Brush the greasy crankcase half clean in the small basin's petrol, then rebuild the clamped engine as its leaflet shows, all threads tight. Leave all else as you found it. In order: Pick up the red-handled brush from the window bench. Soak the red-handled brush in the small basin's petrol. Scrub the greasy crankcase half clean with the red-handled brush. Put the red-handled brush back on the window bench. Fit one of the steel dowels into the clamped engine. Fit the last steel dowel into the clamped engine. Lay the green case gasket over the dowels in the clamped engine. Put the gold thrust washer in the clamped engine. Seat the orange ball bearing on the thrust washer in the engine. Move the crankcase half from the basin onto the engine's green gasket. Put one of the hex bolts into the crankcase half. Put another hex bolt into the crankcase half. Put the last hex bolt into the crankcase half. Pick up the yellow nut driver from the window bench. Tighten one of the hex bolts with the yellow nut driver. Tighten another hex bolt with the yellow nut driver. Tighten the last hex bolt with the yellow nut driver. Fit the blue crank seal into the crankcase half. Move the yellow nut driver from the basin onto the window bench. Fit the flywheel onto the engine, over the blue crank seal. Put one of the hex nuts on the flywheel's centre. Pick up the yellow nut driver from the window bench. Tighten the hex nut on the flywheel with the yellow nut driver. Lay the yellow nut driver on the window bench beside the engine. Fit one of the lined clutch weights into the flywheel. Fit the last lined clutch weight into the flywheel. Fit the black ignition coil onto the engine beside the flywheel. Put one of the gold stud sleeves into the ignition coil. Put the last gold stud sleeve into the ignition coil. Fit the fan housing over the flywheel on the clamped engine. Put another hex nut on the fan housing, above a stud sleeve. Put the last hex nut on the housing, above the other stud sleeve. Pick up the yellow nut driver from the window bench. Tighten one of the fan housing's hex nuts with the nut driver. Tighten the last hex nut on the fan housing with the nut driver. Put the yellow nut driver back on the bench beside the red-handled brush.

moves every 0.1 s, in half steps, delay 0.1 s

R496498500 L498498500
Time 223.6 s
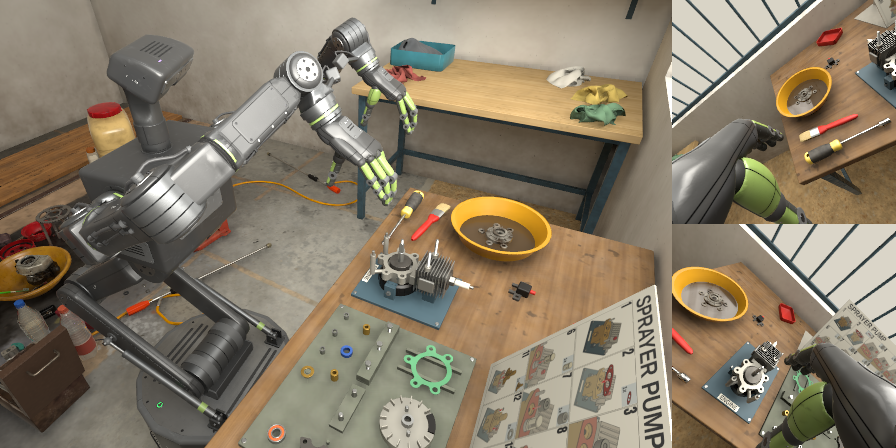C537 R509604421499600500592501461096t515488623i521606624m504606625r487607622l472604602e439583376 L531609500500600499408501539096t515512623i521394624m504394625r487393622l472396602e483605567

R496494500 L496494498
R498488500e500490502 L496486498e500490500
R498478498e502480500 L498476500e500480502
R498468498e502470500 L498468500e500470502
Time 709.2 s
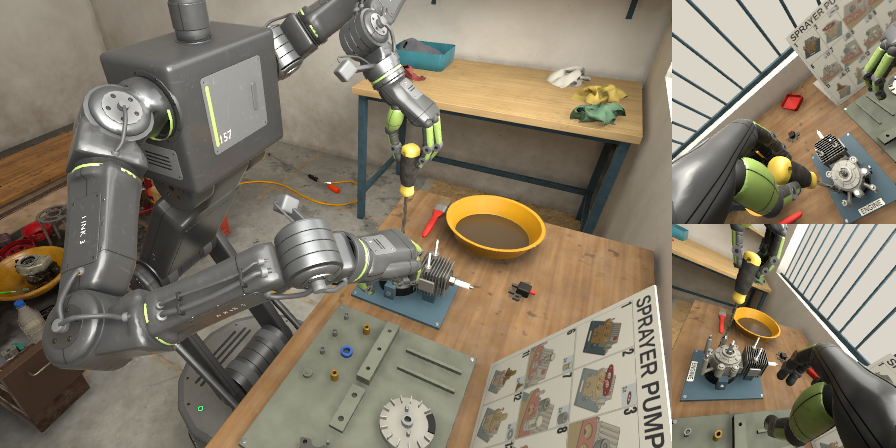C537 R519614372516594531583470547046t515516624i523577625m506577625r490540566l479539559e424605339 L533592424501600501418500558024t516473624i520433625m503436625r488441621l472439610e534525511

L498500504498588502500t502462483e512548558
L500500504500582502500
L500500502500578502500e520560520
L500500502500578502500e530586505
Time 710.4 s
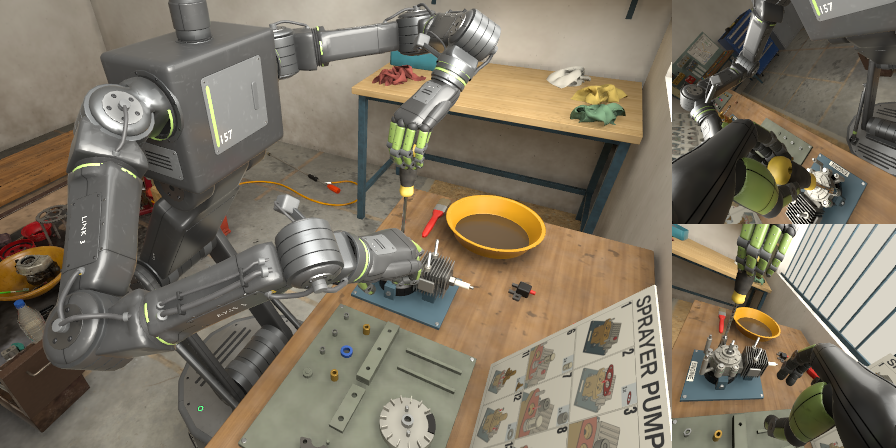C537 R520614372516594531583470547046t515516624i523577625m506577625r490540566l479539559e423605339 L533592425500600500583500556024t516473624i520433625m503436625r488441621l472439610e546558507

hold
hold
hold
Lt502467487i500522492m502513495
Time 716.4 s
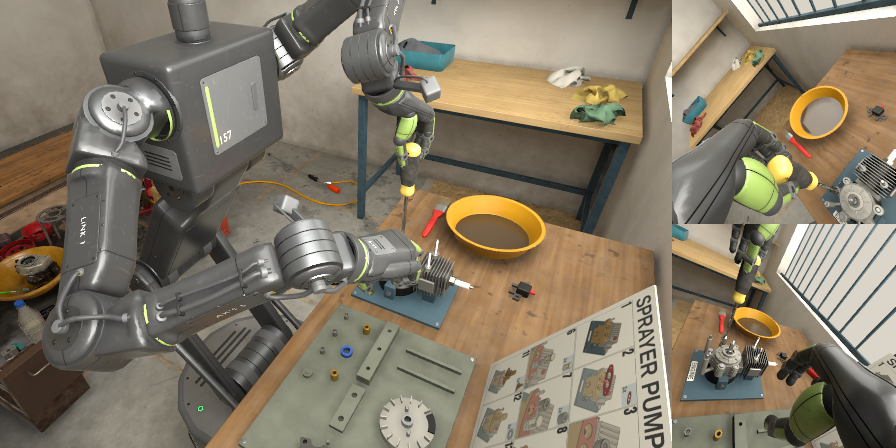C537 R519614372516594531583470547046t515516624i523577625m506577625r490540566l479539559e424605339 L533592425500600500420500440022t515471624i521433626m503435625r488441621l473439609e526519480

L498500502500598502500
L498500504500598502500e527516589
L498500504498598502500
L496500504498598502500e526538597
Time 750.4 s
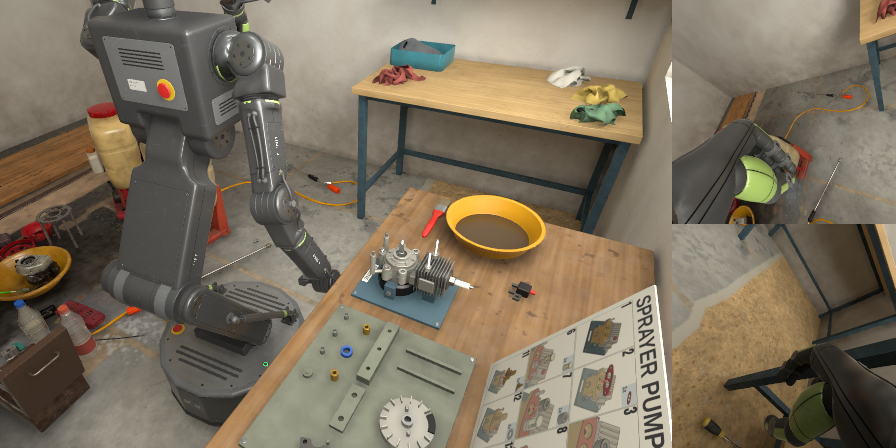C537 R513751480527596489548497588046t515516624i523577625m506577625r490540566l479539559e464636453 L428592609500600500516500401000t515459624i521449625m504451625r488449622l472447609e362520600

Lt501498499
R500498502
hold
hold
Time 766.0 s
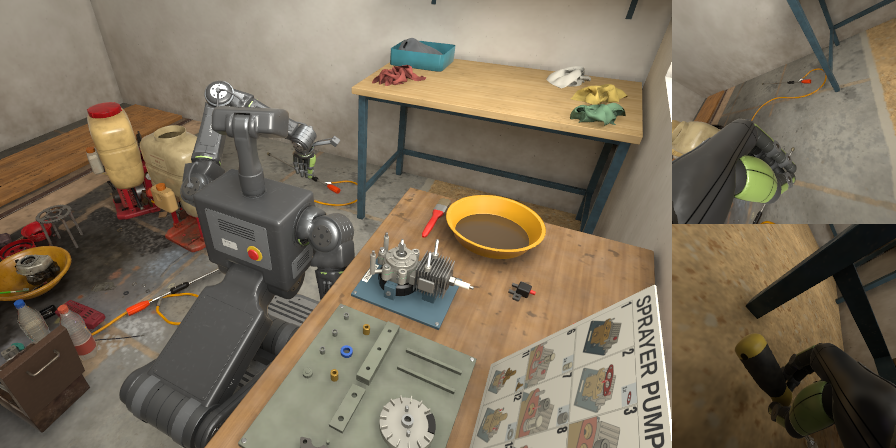C537 R556852456527595488556495583017t517532623i523564624m506562626r490543556l478542551e501739433 L475694589500600500509500400000t514459624i521449626m504451625r488449622l472447609e408622585

hold
hold
hold
hold
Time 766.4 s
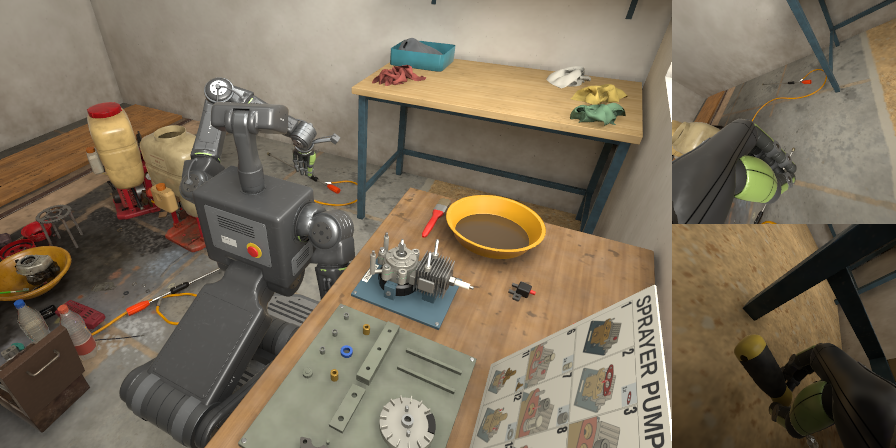C537 R556851456527595488556495583017t516532623i524564624m506563626r490543556l478542551e501738433 L475693589500600500509500400000t514459624i521449626m504451625r488449622l472447609e408620585

B499501500
B495505502
Rt497523491i500496499m500480489 B488511506
B480519509
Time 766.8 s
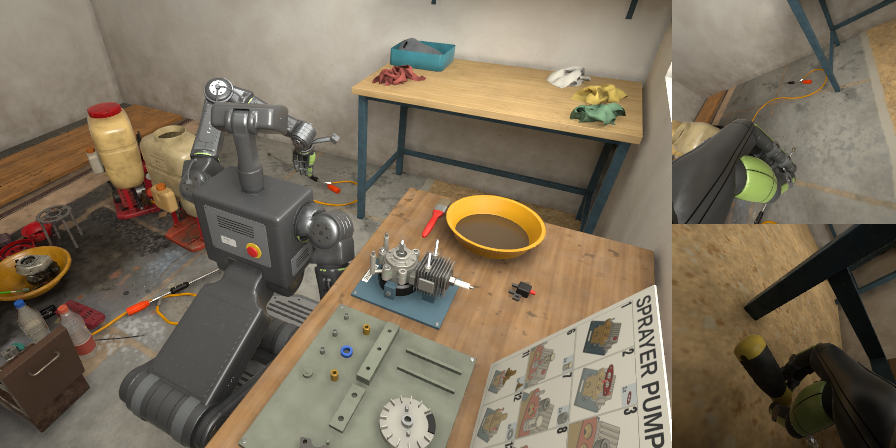C537 R555851456527595488556495583017t516532623i524564624m506563626r490543556l478542551e500738433 L474693589499600500509500400000t514459624i521449626m504451625r488449622l472447609e407620585

B472526512
Rt500524491i499499500 B465532515
B460536518
B456540520
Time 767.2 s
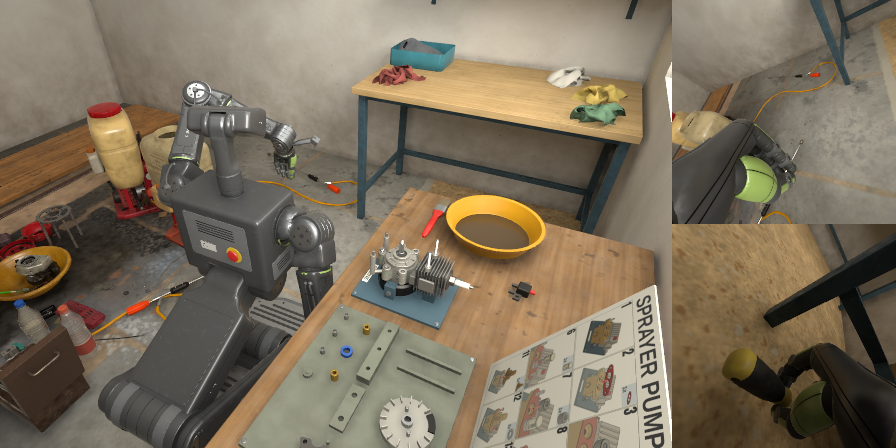C537 R541851455528595489553495585017t513531623i524562624m512563626r490543556l478542551e487738430 L455693585500600500513500401000t514459624i521449626m504451625r488449622l472447609e388620578

Rt503524491m493479489 B453542521
B452543521
B452543521
Ri500495498m504482491 B454542520
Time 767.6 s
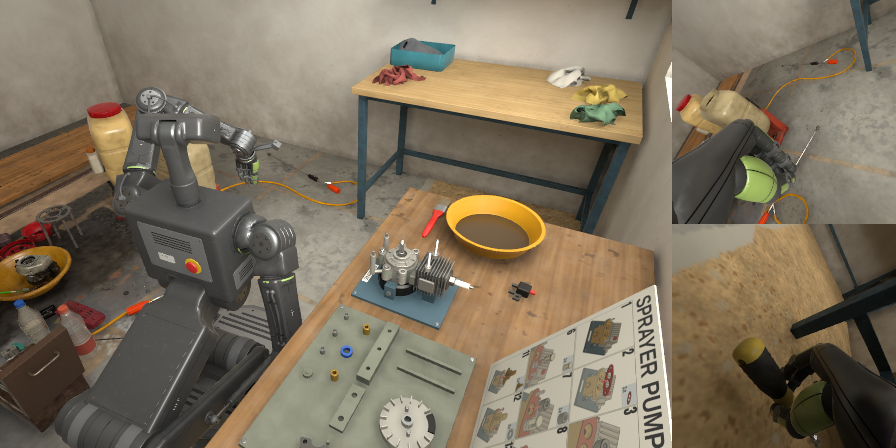C537 R517851452529595490547495588016t515532623i523565625m502561625r490543556l478542551e465738424 L423693576500600500519500402000t514459624i521449626m504451625r488449622l472447609e357620565

B457539519
Rt496521492 B462535517
B467530515
Rt494522492i499497500 B474524512
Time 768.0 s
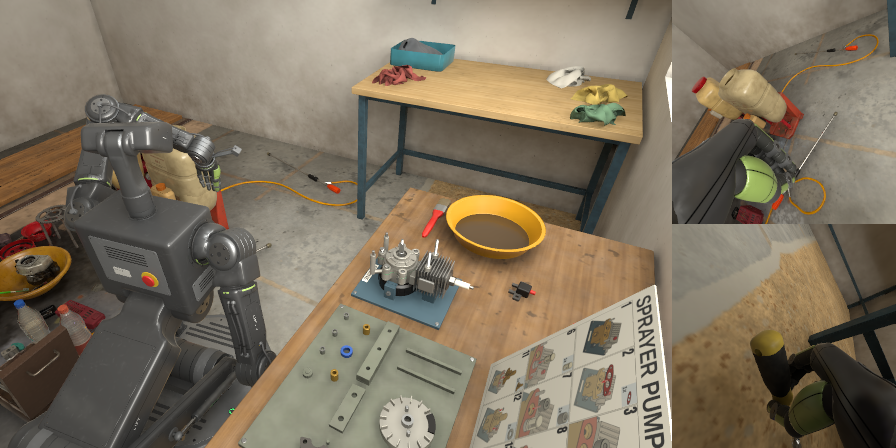C537 R495851448529595492542494591015t519532623i524564624m508562625r490543556l478542551e444738416 L393692565500600500525500403000t514459624i521449626m504451625r488449622l472447609e328620551

B482517508
B490510504
hold
hold
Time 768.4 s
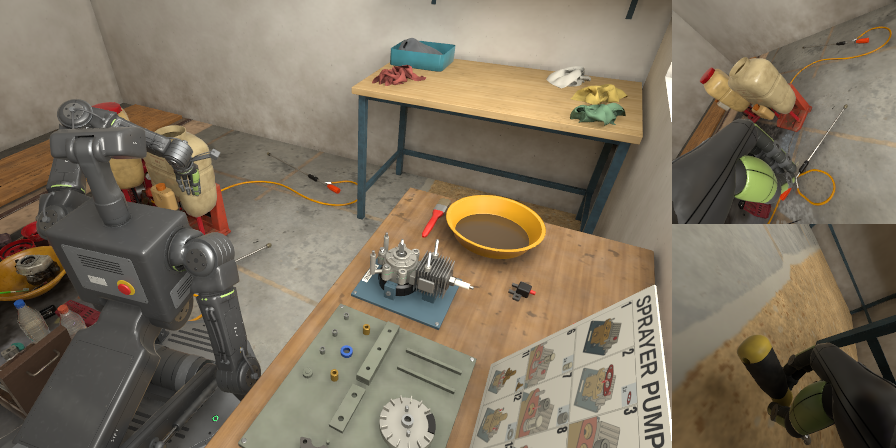C537 R485851445530595493540494592017t517531624i524563625m509562625r490543556l478542551e435738413 L380693560500600500527500404000t514459624i521449626m504451625r488449622l472447609e315620544

Rt496524490i500499499m496481490
hold
hold
Rt497521492i499497499
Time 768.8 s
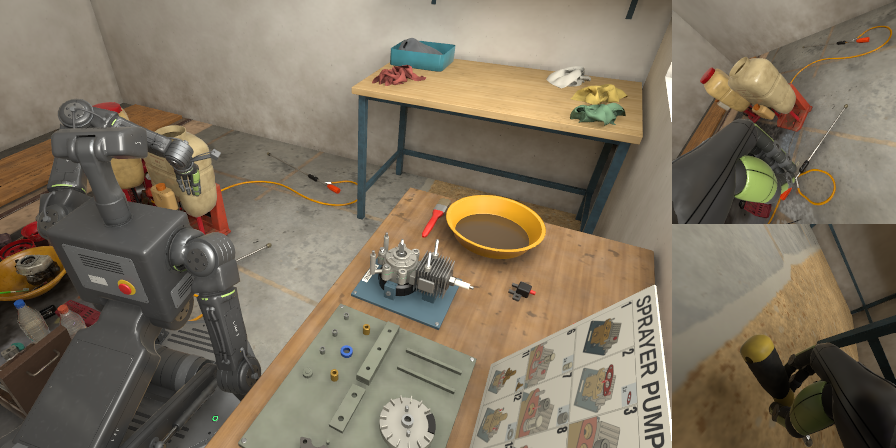C537 R485851445529595493540495592015t516533623i524564624m502561625r490543556l478542551e435738413 L380693560500600500527500404000t514459624i521449626m504451625r488449622l472447609e315620544

hold
hold
R500496500
R500492500t495520492i500496499m505481490 L500494502
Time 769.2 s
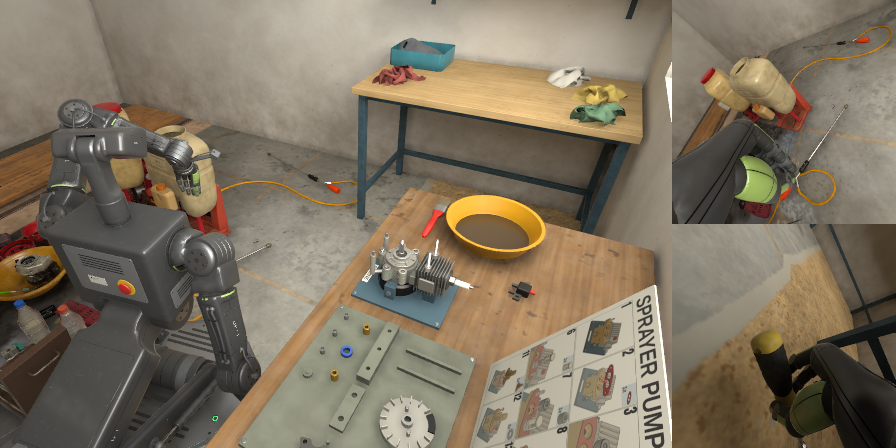C537 R485851445529595493540495592014t516533623i524564624m500561624r490543556l478542551e435738413 L380693560500600500527500404000t514459624i521449626m504451625r488449622l472447609e315620544

R500486500e500488500 L500488502e500488500
R500480500e502480504 L498482502e500480500
R500474500e502476504 L498478502e500474502
R500468500i499499500e500470502 L500472502e500470500
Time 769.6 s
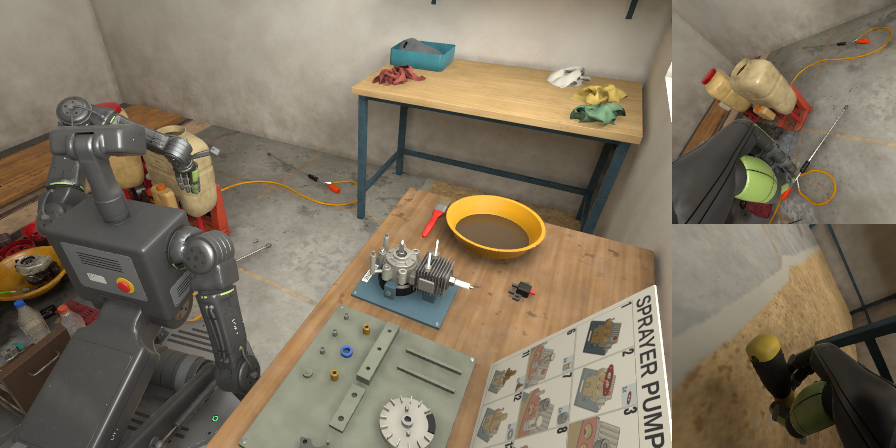C537 R485848445529595493540494592015t515532623i524563624m505562625r490543556l478542551e435735412 L380690560500600500527500404000t514459624i521449626m504451625r488449622l472447609e315617544

R500462500e500464502 L500464502e500464500
R500456500e498460498 L500458502e500460500
R498450502e497456492 L498452502e498458498
R498446500e495452485 L498446502e496454498
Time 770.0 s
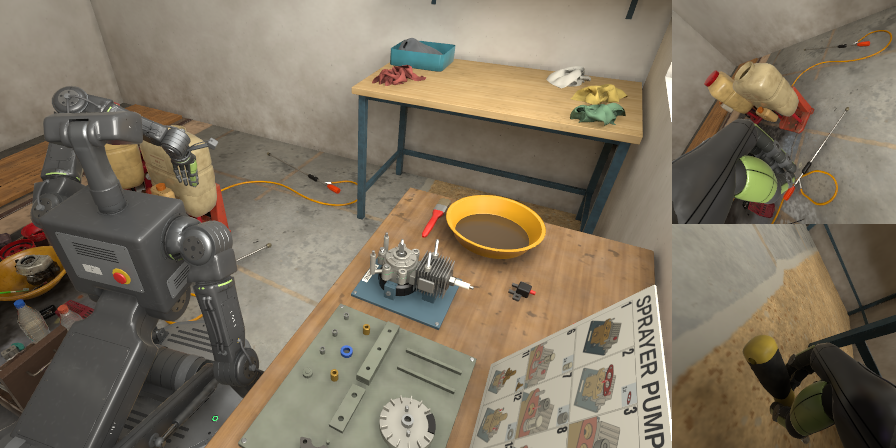C537 R485840445529595493540494592015t515532623i524563624m505562625r490543556l478542551e435727412 L380682560500600500527500404000t514459624i521449626m504451625r488449622l472447609e315610544

R500450500e497454492 L500450502e498456498
R502456500e500460500 L500460502e500460500
R500460502e500462502 L500464502e502460500
R500458500e500460500 L498462504e500460500
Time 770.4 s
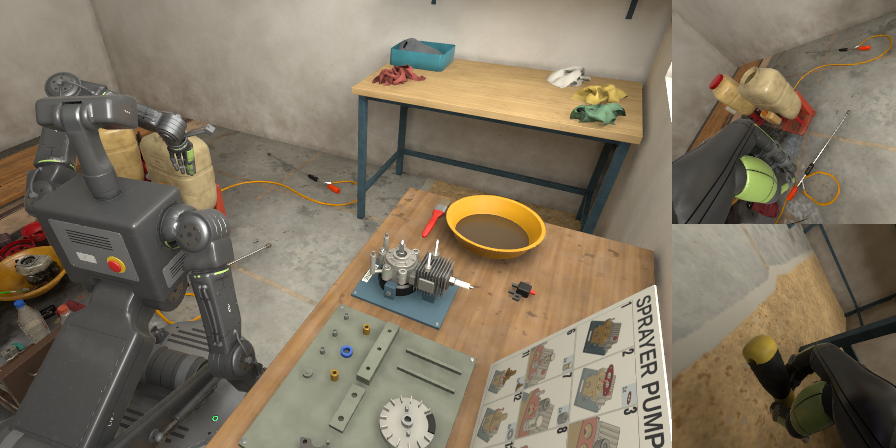C537 R485830445529595493540495592015t515532623i524563624m505562625r490543556l478542551e434717410 L380671560500600500527500404000t514459624i521449626m504451625r488449622l472447609e315600544

R500458502e500460500 L498460502e500460500
R500456500e498460498 L498458502e500460500
R500458500e500460500 L500460502e500460500
R500458500e500460500 L500460502e500460500
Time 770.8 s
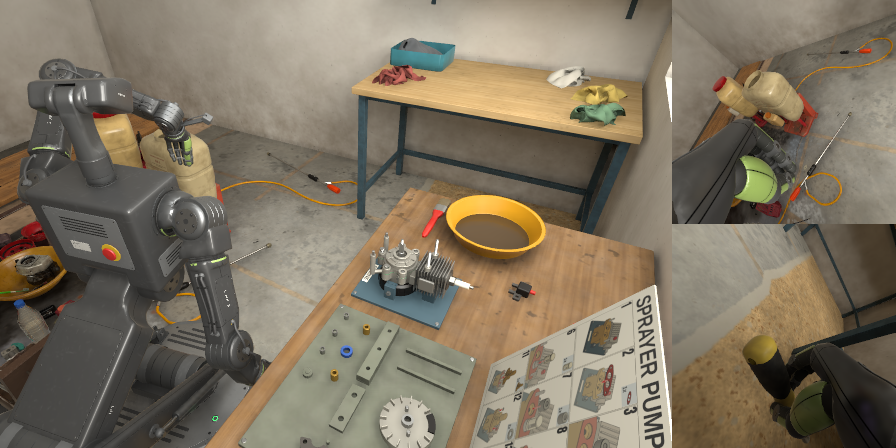C537 R485822445529595493540495592015t515532623i524563624m505562625r490543556l478542551e434708410 L380664560500600500527500404000t514459624i521449626m504451625r488449622l472447609e314591544

R500458502e500460502 L500462502t501496499e500460500
R498460500e500460504 L498462502e500460500
R498458500e500460500 L498460502e500460500
R500456502e500460498 L500458502t501497499e500460500
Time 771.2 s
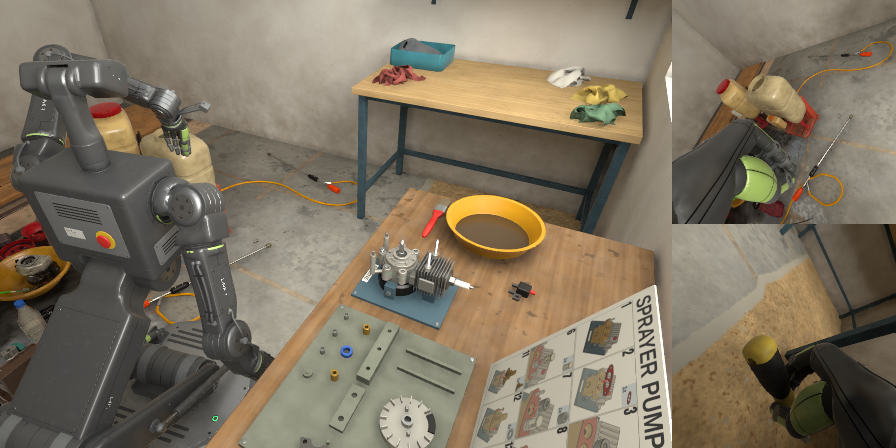C537 R485812445529595493540495592015t515532623i524563624m505562625r490543556l478542551e434699410 L380654560500600500527500404000t515458624i521449626m504451625r488449622l472447609e315582544

R500458500e500460500 L500460502e500460500
R500460500e500462502 L498462502e500460500
R500456502t495521492e498460498 L498458502e500460500
R500456502e498460498 L500458504e500460500
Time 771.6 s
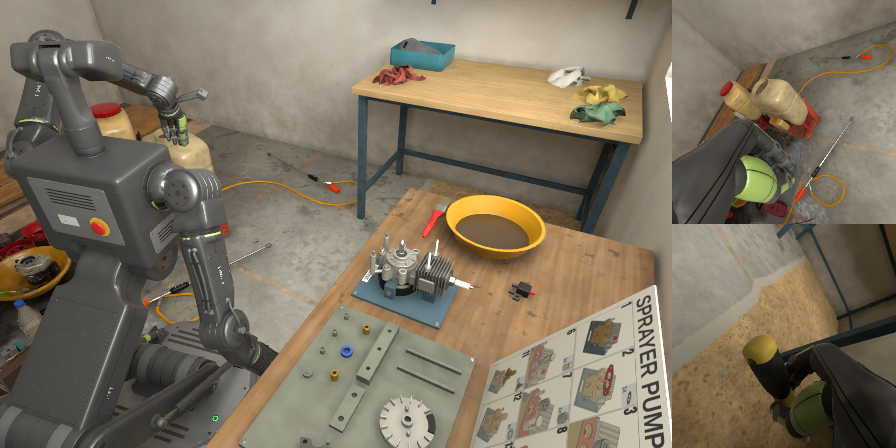C537 R485803445529595493540495592015t515532623i524563624m505562625r490543556l478542551e434690410 L380645560500600500527500404000t515459624i521449626m504451625r488449622l472447609e315573544

R500458500e500460500 L500460504e500460500
R500460500e500462502 L498462502e500460500
R500460500e500462502 L498462500e500462500
R498460500e500462502 L498462502e500462502
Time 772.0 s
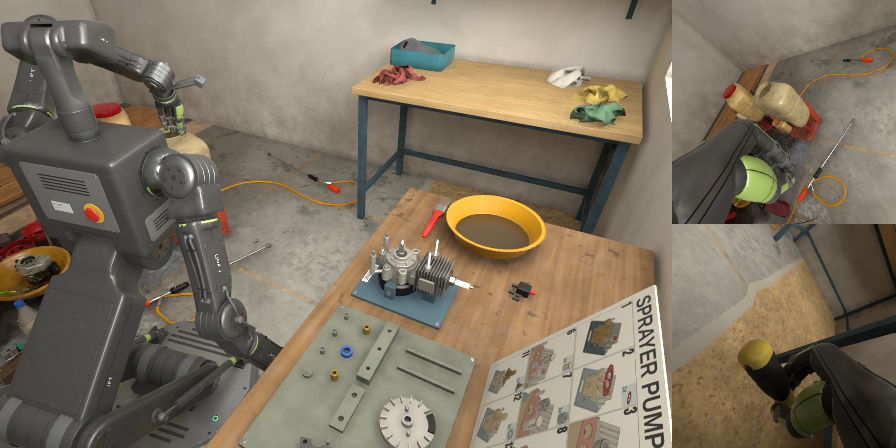C537 R485794445529595493540495592016t513532623i524563624m505562625r490543556l478542551e434681410 L380636560500600500527500404000t515459624i521449626m504451625r488449622l472447609e315564544

R500456502e500458500 L498458502e500460500
R500454502e500458498 L498456502e500458500
R500458500e500460500 L500460502e500458500
R500458500e500460500 L500460502e500460500
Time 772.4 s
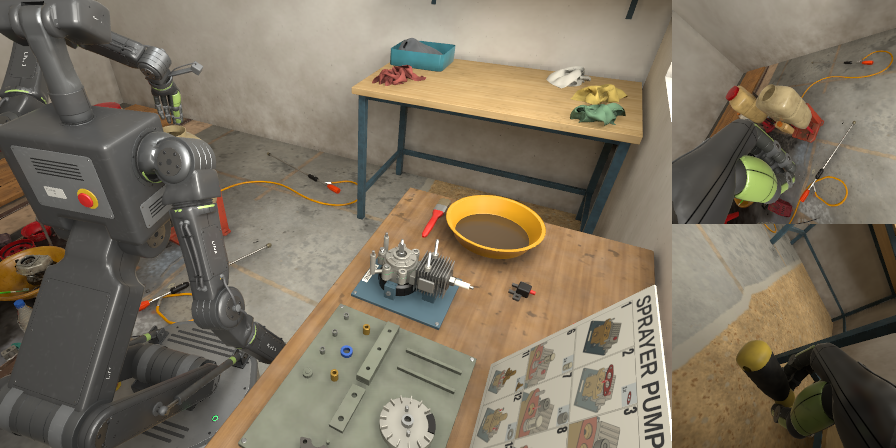C537 R485785445529595493540495592016t513532623i524563624m505562625r490543556l478542551e434672410 L380627560500600500527500404000t515459624i521449626m504451625r488449622l472447609e314555544

R500456502t498522492m500479489e498460498 L498458502e500460500
R498456500e498458498 L498458502e500460500
R498458500e500460500 L498460502e500460500
R500460500e500460502 L498460502e500460500
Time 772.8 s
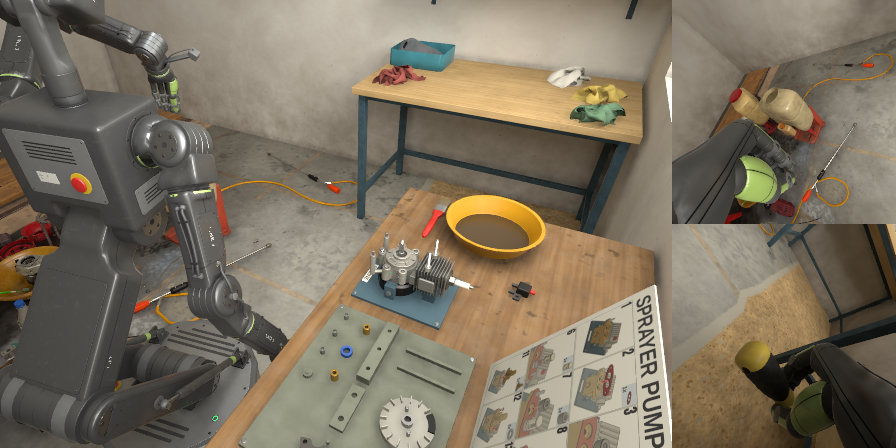C537 R485776445529595493540495592016t513531624i524563624m505562625r490543556l478542551e434663410 L380618560500600500527500404000t515459624i521449626m504451625r488449622l472447609e314546544

R500458500e500460500 L498460502e500460500
R500456500t499523491e498458498 L498458500e500460500
R500458500e500460500 L498460500e500460500
R498458500e500460500 L498460502e500460500
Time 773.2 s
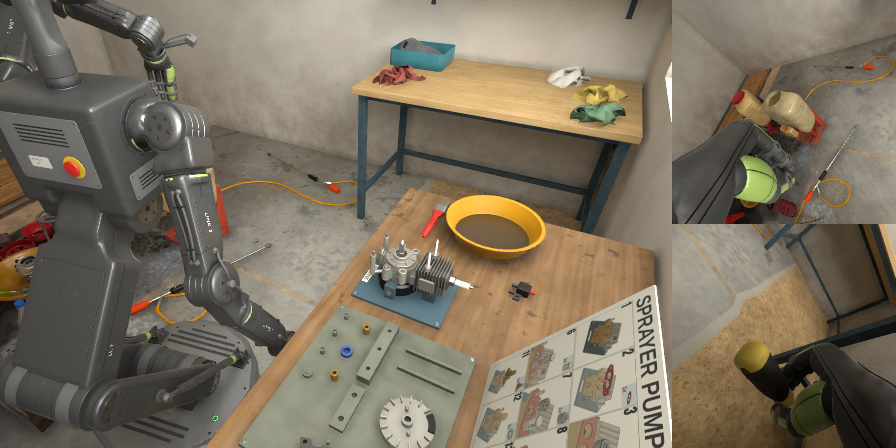C537 R485767445529595493540495592016t513531624i524563624m506562625r490543556l478542551e434654410 L380609560500600500527500404000t515459624i521449626m504451625r488449622l472447609e314537544

R498456502e500460500 L498458502e502460500
R500456502e500460502 L498458502e502458500
R500460500e501462506 L498462500e502460500
R498466500e503464510 L498468500e504462502
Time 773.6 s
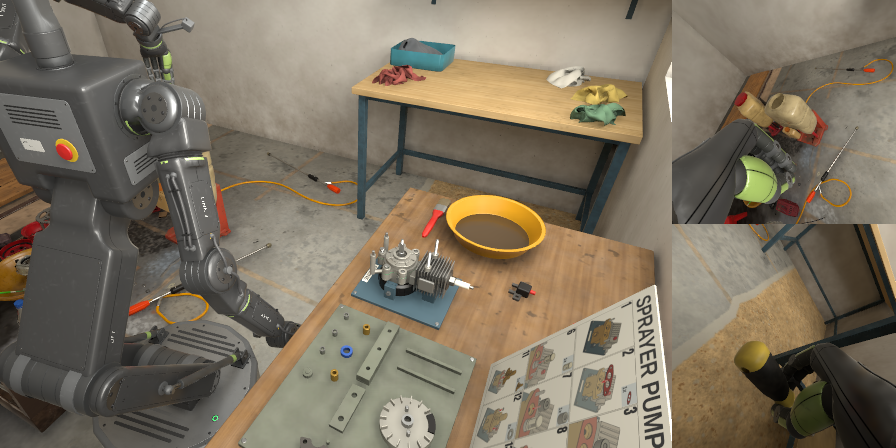C537 R485758445529595493540495592016t513531623i524563624m506562625r490543556l478542551e434645410 L380600560500600500527500404000t515459624i521449626m504451625r488449622l472447609e314528544

R498472502t500523492e505470515 L498474500e504468502
R500478500e503478508 L498480502i500502499e502478502
R500484500e500488502 L498486502e500488500
L498492500
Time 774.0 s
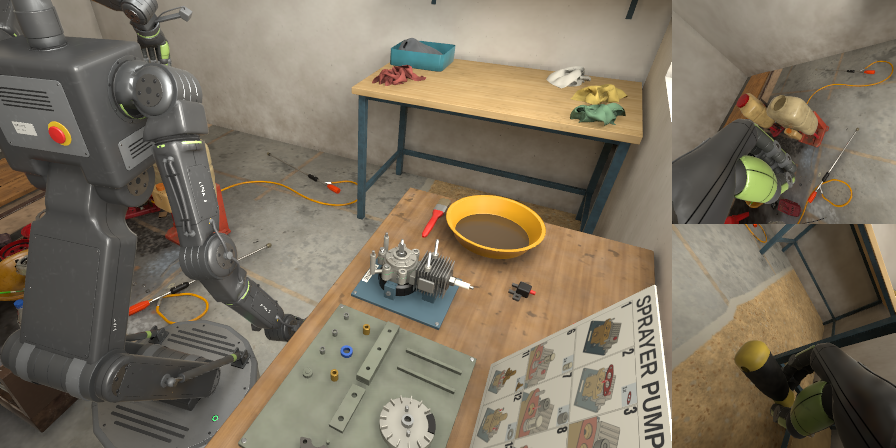C537 R485752445529595493540495592016t514531624i524563624m506562625r490543556l478542551e435639413 L380594561500600500527500404000t515459624i521449626m504451625r488449622l472447609e315521544

hold
hold
hold
hold
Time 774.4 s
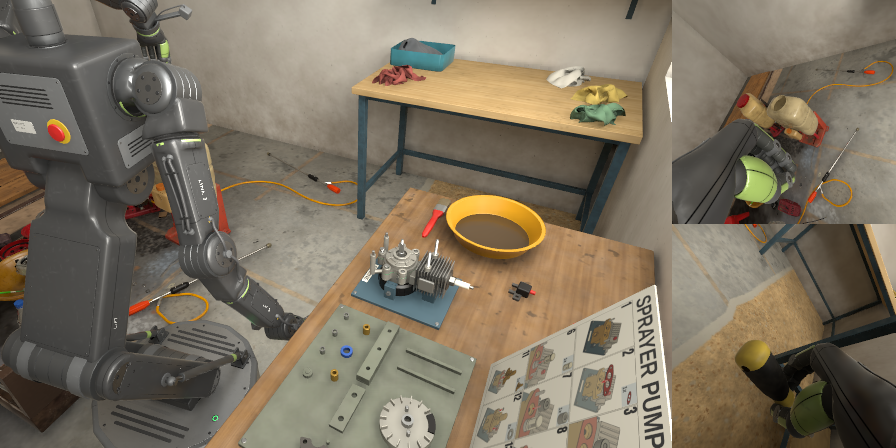C537 R485751445529595493540495592016t514531624i524563624m506562625r490543556l478542551e435638413 L380593560500600500527500404000t515458624i521449626m504451625r488449622l472447609e315521544

R500496502
R505492511502500500500
R515486534504502502500
R528476563506504503500
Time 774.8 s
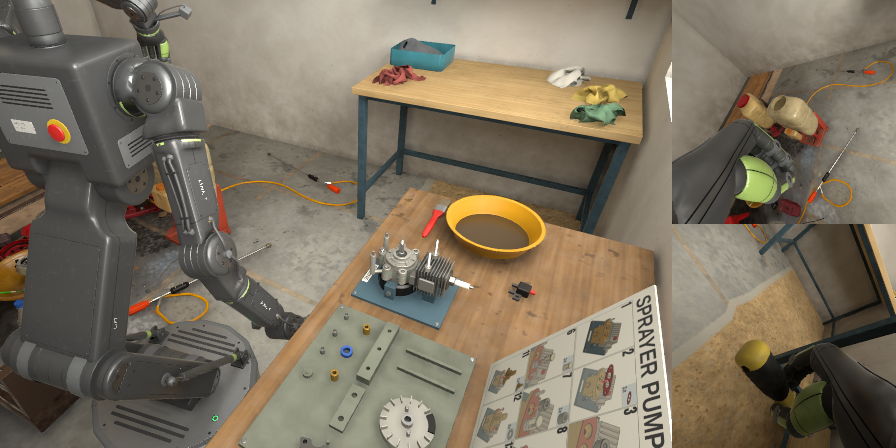C537 R485751446529595493540494592016t514531624i524563624m505562625r490543556l478542551e435638413 L381593561500600500527500404000t515458624i521449626m504451625r488449622l472447609e315521544

R540464597510504505500
R543448625513504507500
R541430649517504510500t500523491
R529412666519502512500 Li500503499
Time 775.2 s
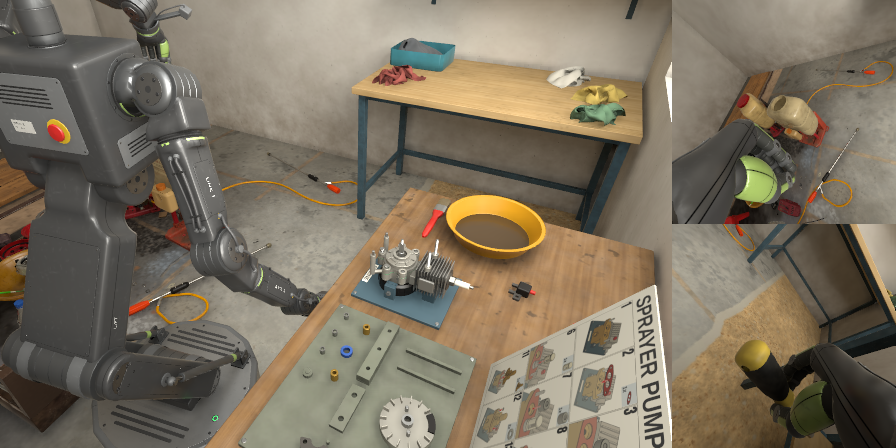C537 R493744467525597500543489590016t514531624i524563624m505562625r490543556l478542551e441638415 L381593560500600500527500404000t515458624i521449626m504451625r488449622l472447609e315520544

R512394674521498512500e537498530
R492382672521494512500e521504532
R472374660521488514500e519506532 Li499503499
R458372638521484514500e519502528
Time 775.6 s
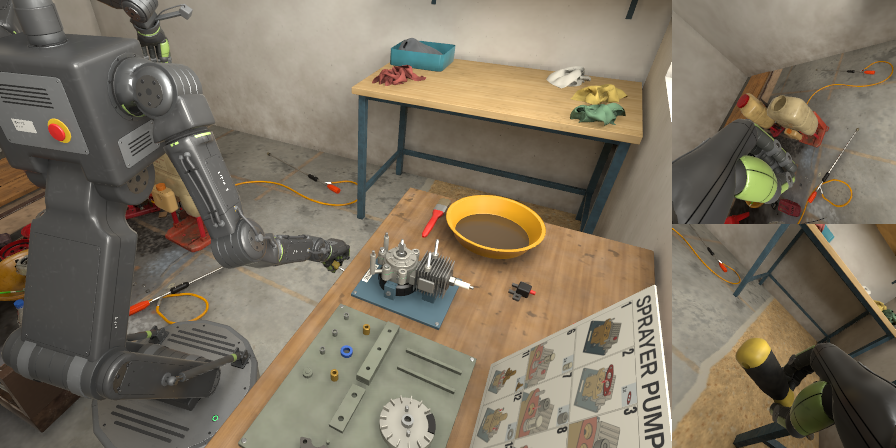C537 R496722505515598515543480588016t515532624i524563624m505562625r490543556l478542551e449637421 L381593561500600500527500404000t515458624i522449625m504451625r488449622l472447609e315520544

R446376615519480512500e520498524
R440390590515478510500e520496518
R445408565513480509500e521496514
R453430543509484509500e517496510
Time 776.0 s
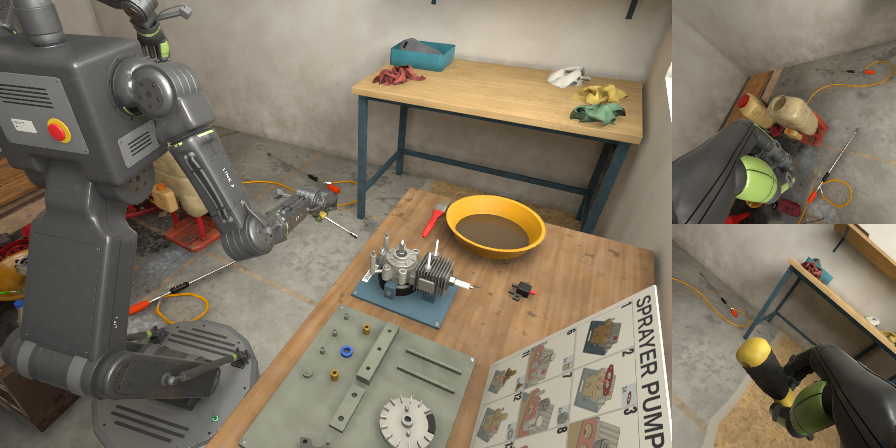C537 R485695532503596529532472590016t515532624i524563624m505562625r490543556l478542551e453638427 L381593561500600500527500404000t515458624i521449626m504451625r488449622l472447609e315520544

R467454525506490505500e511496507
R485476509504494502500e506498503
Re504498500
R498498500500500500500
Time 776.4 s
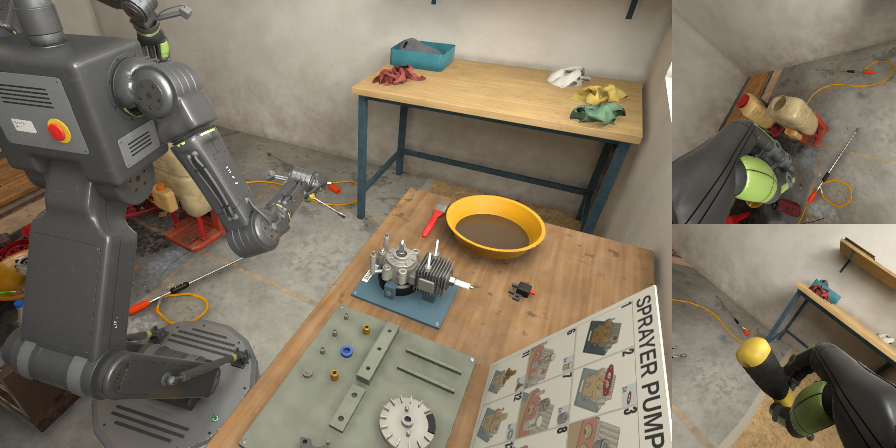C537 R478685539496594533526468591016t515532624i524563624m505562625r490543556l478542551e455637428 L381593561500600500527500404000t515458624i521449626m504451625r488449622l472447609e315520544

R498498500
hold
R498494500
R495490506500498500500
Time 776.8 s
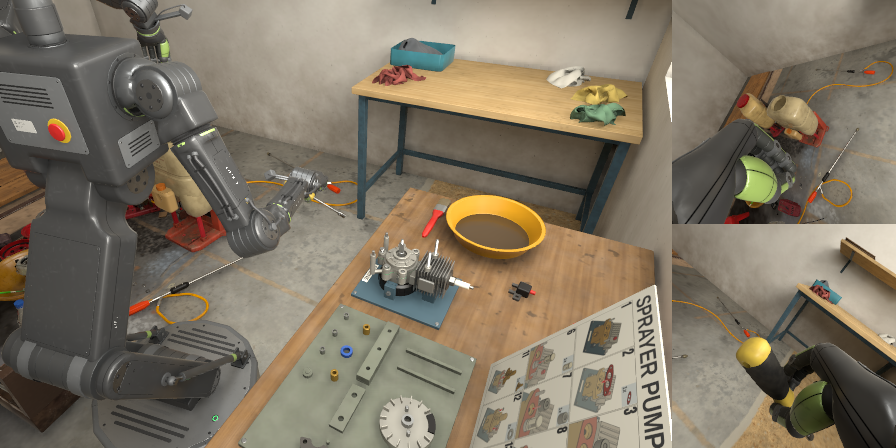C537 R478685539496594533526469591016t515532624i524563624m505562625r490543556l478542551e455637428 L381593561500600500527500404000t515458624i521449626m504451625r488449622l472447609e315520544

R492480517498496500500
R487468529498494500500
R482456540498492500500
R477444548496490498500e524496545
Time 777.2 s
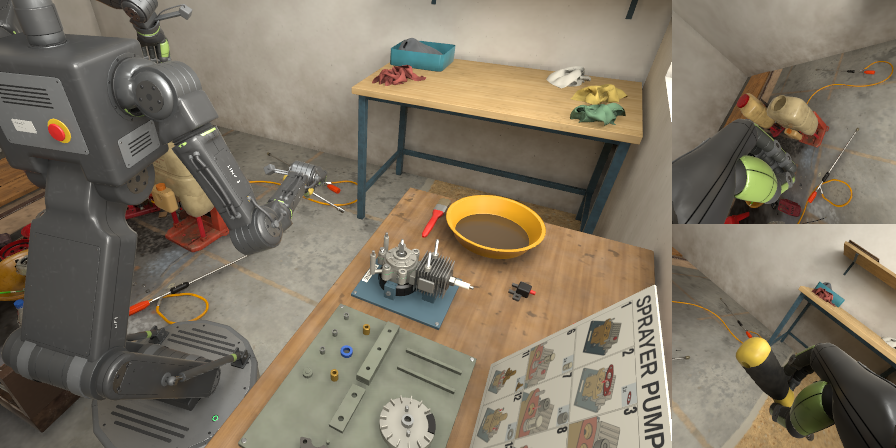C537 R476681543495594532523470592016t515532624i524563624m505562625r490543556l478542551e456637432 L381593561500600500527500404000t515458624i521449626m504451625r488449622l472447609e315520544

R473434551494488497500e531490551
R469426551494486499500e536486556
R467418551494484499500e542480563
R463414548494484497500e544472565
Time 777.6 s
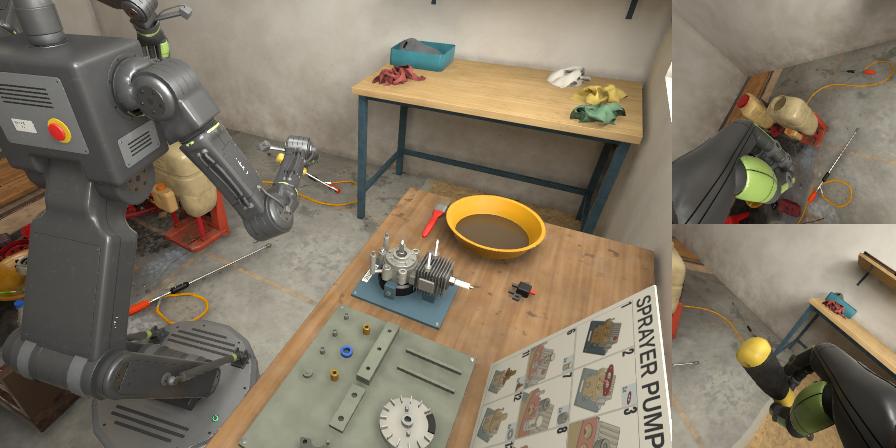C537 R471668554493596528514473595016t515532624i524563624m505562625r490543556l478542551e463636443 L381593561500600500527500404000t515458624i521449626m504451625r488449622l472447609e315520544

R461408544494482497500e545464567
R458406540494480499500e545456569
R457404532492478497500e543452569
R458400522492478495500e539446566
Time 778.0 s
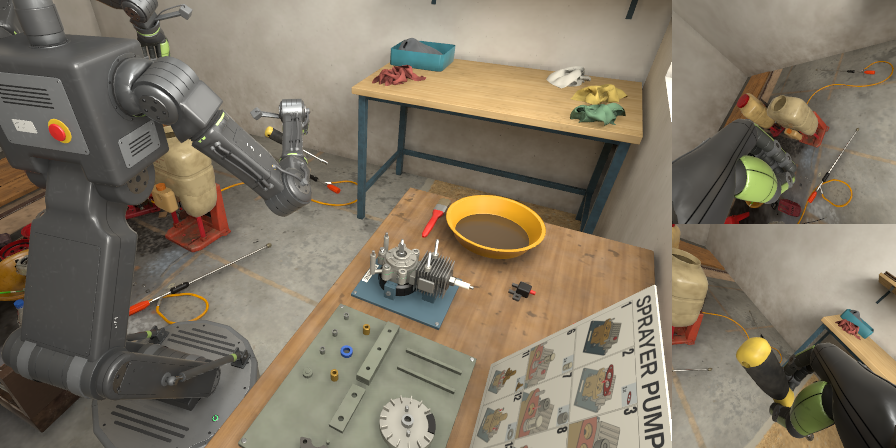C537 R462649565490597522500477597016t515532624i524563624m505562625r490543556l478542551e472628457 L381593561500600500527500404000t515458624i521449626m504451625r488449622l472447609e315520544

R456400514492478497500e536442562
R457400506492478497500e532438558
R460400494492478495500e531436551
R463402484492476495500e530434543
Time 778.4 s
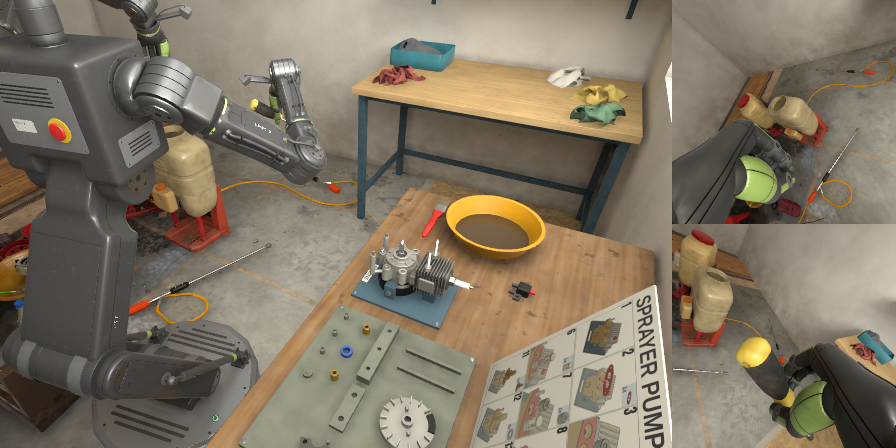C537 R452627568490598515482484597016t515532624i524563624m505562625r490543556l478542551e480615471 L381593561500600500527500404000t515458624i521449626m504451625r488449622l472447609e315520544

R467406472492478495500e527432535
R472410463493480493500e526432525
R478416456493482493500e524434517
R487426450490484495500m499479488e523438508
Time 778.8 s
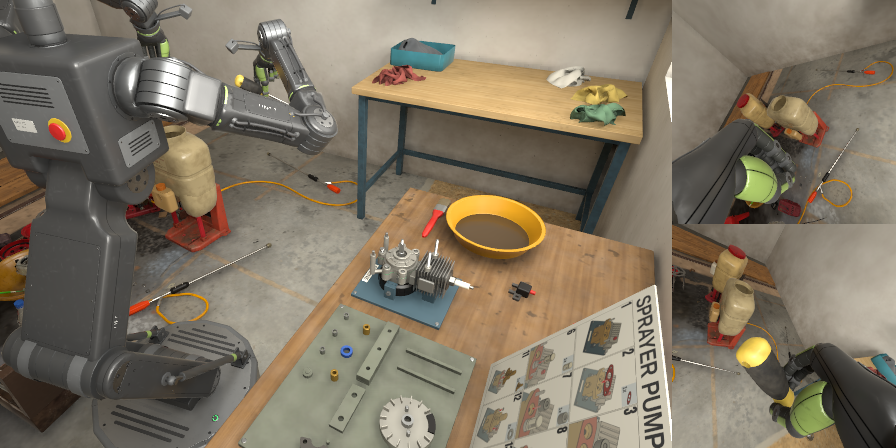C537 R445607562494599508465490593016t515532624i524563624m505562625r490543556l478542551e487600478 L381593561500600500527500404000t515458624i521449626m504451625r488449622l472447609e315520544

R495436447492488495500e522444496 Lt500498499
R499446450494492495500t498523491m497480489e521452488
R501456456494494495500i498494498m494483492e517460488
R501468466496496496500e513470487 Li500502499
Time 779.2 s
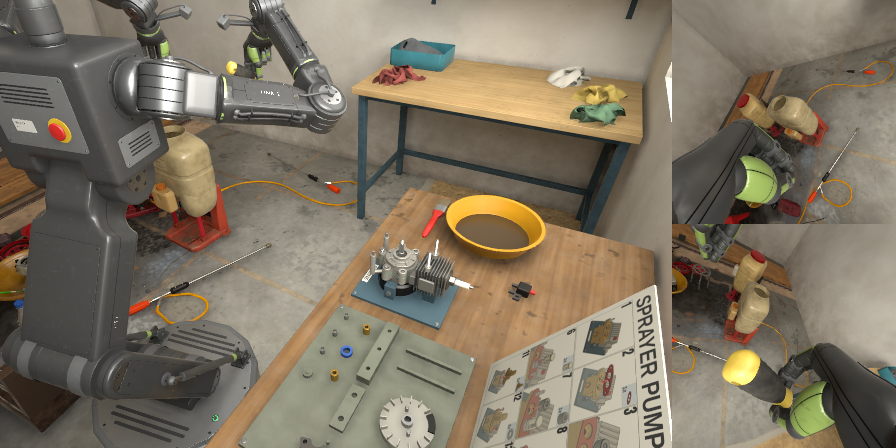C537 R444593551498600502456497590017t514530624i524562624m511562624r490543556l478542551e492588477 L381593561500600500527500404000t514459623i521449625m504451625r488449622l472447609e315520544

R500480478t501524491m495481490e509480489
R499488488498498500500
hold
hold
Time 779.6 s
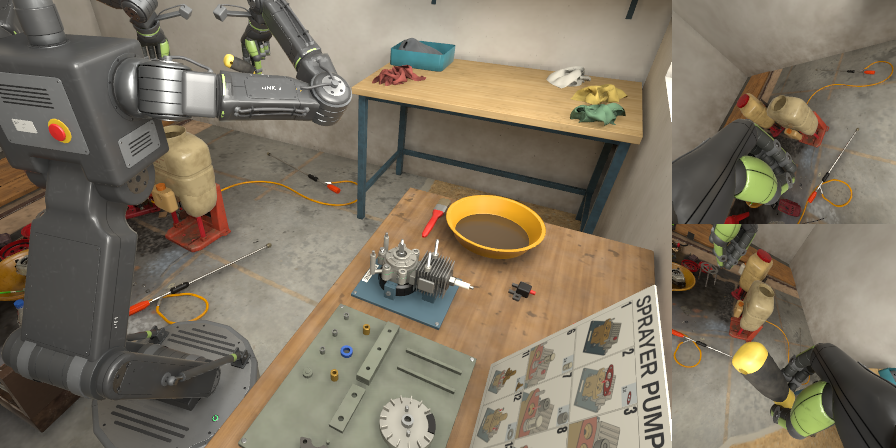C537 R445589545500600500454500589016t514531624i522561624m503561624r490543556l478542551e494583475 L381593561500600500527500404000t514459623i521449625m504451625r488449622l472447609e315520544

hold
Lt501497500
Lt501496500i499503500
R496498498
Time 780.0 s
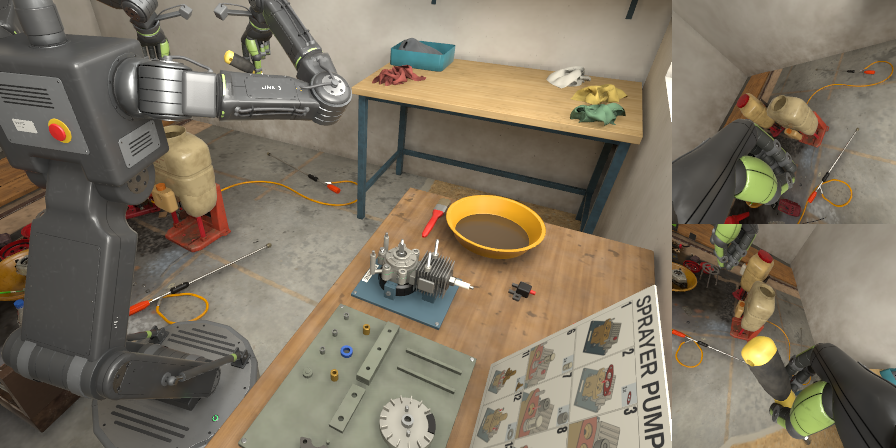C537 R445588545499600500454500589015t515531623i522561624m502561624r490543556l478542551e494583475 L381593561500600500527500404000t514459624i521449625m504451625r488449622l472447609e315520544

R494498495
Rt498522492i500494498 Lt501498499
Lm501500500
R498496500
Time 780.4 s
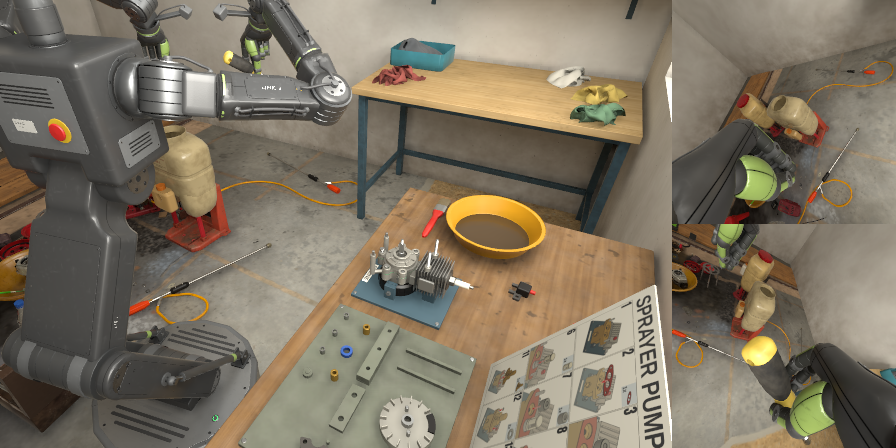C537 R444589545499600500454500589015t515531623i523561624m502561624r490543556l478542551e494583475 L381593561500600500527500404000t514458624i521449626m504451625r488449622l472447609e315520544

Lt501496499
hold
B501500497
Lt501497499i500503499 B502499492
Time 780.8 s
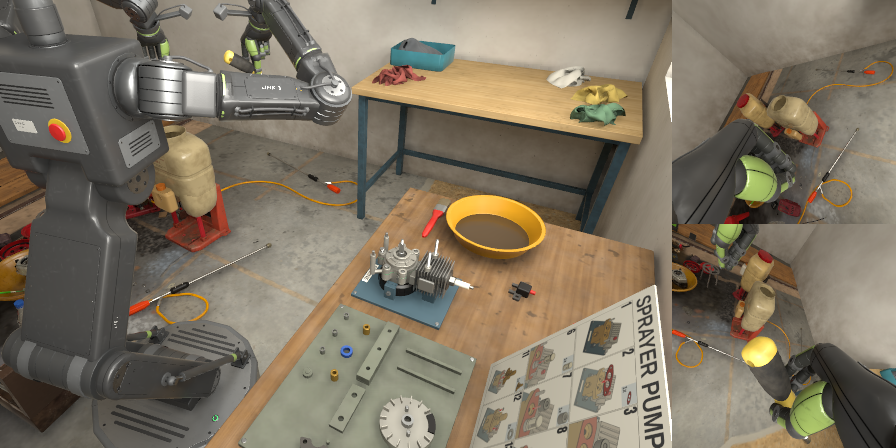C537 R445589545499600500454500589014t515531623i523561624m502561624r490543556l478542551e494583475 L381593561500600500527500404000t515459624i521449626m505450625r488449622l472447609e315520544

B504498486
B505498480
Rt497522492m503482491 B507498473
B508497467
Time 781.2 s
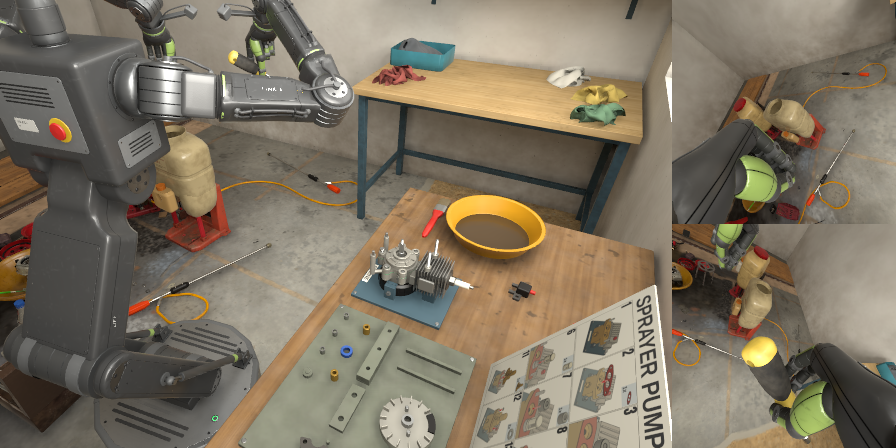C537 R449588543499600500457500591014t515531623i523561624m502561624r490543556l478542551e496583471 L386593561500600500523500403000t515459624i521449626m505450625r488449622l472447609e320520548

B509496462
Rt498524491m496484492 B511496457
B512495451
Rt503525491i499497498 B513494446
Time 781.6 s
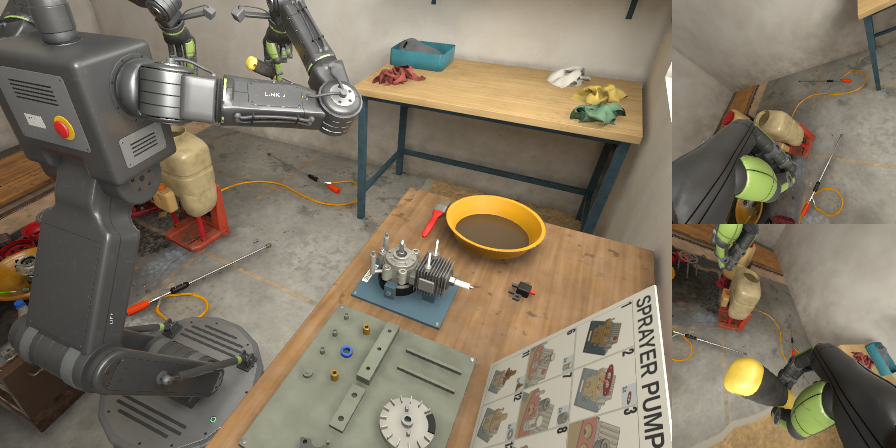C537 R461588536499600500468500595016t511530624i523559623m509561624r490543556l478542551e500583460 L401593562500600500512500401000t515459624i521449626m505450625r488449622l472447609e334520556

Rm499483491 Lt500497499 B515494442
Li500502499 B516494437
B516493433
B517492430
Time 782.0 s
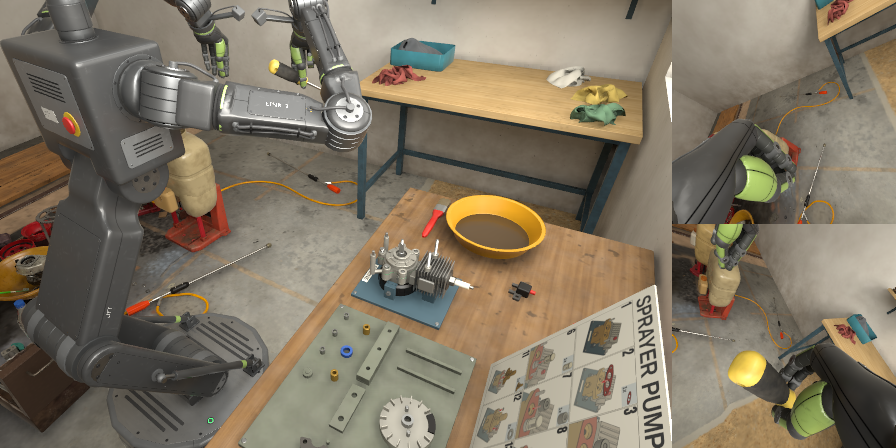C537 R479588523499600500486500599015t512531623i523560623m505561624r490543556l478542551e504583441 L424593559500600500494500400000t514459624i521449626m505450625r488449622l472447609e357520565

Rt503523492i499495499 B518492427
B519492424
B519492422
B519491420
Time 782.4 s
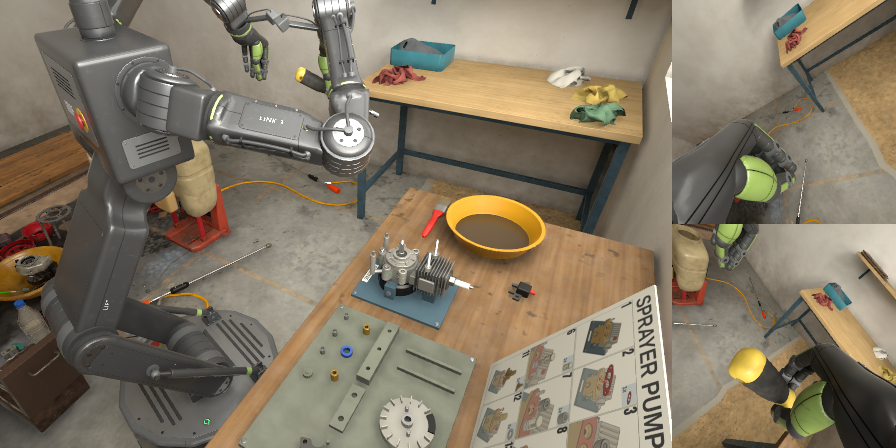C537 R498588502499600500508500600015t513531623i523561623m505561624r490543556l478542551e503583416 L452593550500600500472500404000t515458624i522449626m505450625r488449622l472447609e388520571

B520491418
B521491417
B520491417
B520491417
